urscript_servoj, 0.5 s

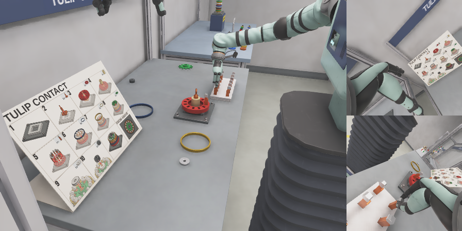R joints 26 60 -33 59 137 -96 -77, 398 -446 70, 0 0 -100, -1 100 0, 0, tips 13 31 104, 13 48 105, 5 37 58. L joints 91 82 -58 110 116 -106 91, 466 276 500, 0 0 -100, -99 -14 0, 81, tips 13 10 103, 18 -89 104, 3 -89 105. Torso joints 400. Base. Camera 266 684 563, 25 -82 -51, -95 -30 1
servoj([0.4563, 1.0522, -0.5687, 1.0231, 2.3843, -1.6770, -1.3433]) # right
rq_move(255) # right
set_thumb([0.013, 0.031, 0.104]) # right
set_index([0.013, 0.048, 0.105]) # right
set_middle([0.005, 0.037, 0.058]) # right
servoj([1.5841, 1.4282, -1.0050, 1.9250, 2.0174, -1.8510, 1.5925]) # left
rq_move(0) # left
set_thumb([0.013, 0.010, 0.103]) # left
set_index([0.018, -0.089, 0.104]) # left
set_middle([0.003, -0.089, 0.105]) # left
set_torso([0.400])
set_base([0.000, 0.000, 0.0000])

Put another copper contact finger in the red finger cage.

servoj([0.3123, 1.2747, -0.5356, 1.5656, 2.1854, -1.1378, -0.8004]) # right
rq_move(254) # right
set_thumb([0.014, 0.039, 0.101]) # right
set_index([0.015, 0.040, 0.102]) # right
set_middle([0.005, 0.037, 0.055]) # right
servoj([1.5866, 1.4287, -1.0045, 1.9234, 2.0202, -1.8532, 1.5920]) # left
set_torso([0.399])
set_base([0.000, 0.000, -0.0001])
